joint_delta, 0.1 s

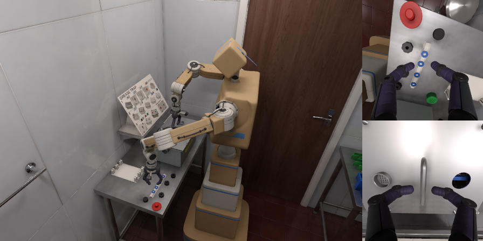R joints 97 -1 -113 83 -68 9 90, 384 -66 225, 0 0 -100, 9 100 0, 33, tips 0 -25 130, 0 25 130. L joints 82 40 -123 82 -52 -1 -31, 386 362 92, -1 0 -100, 96 28 -1, 34, tips 0 25 146, 0 -25 147. Torso joints 641. Base. Camera -60 1221 1173, 25 -80 -55, -95 -30 0

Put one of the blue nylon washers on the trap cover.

R567520526550475549525499t500500500i500500500 L464477495447535501475500t500500500i500500500 B500500500
